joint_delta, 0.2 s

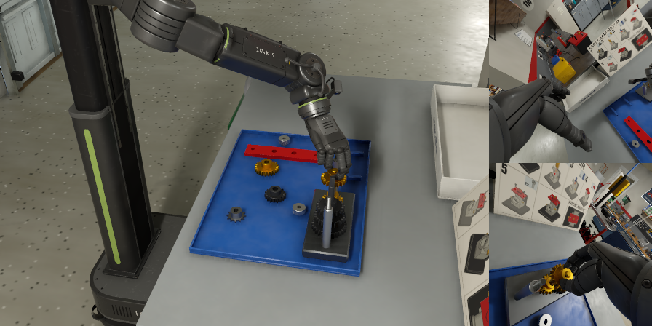R joints 79 49 -110 79 43 -63 103, 597 -391 135, 2 -3 -100, 64 -77 4, 17, tips 13 26 104, 20 56 105, 5 55 105, -8 36 47, -18 34 43. L joints 135 0 -112 88 -80 68 -95, 500 -102 486, 0 0 -100, -100 0 0, 81, tips 13 10 103, 18 -89 104, 3 -90 105, -11 -90 102, -24 -88 86. Torso joints 885. Base. Camera 644 -1302 797, -20 79 -58, 98 22 -4

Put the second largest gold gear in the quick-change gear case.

R472480502466492515516485t501513496i499494498m500493497r500500500l500500500 L500500500501500500500500 B500500500
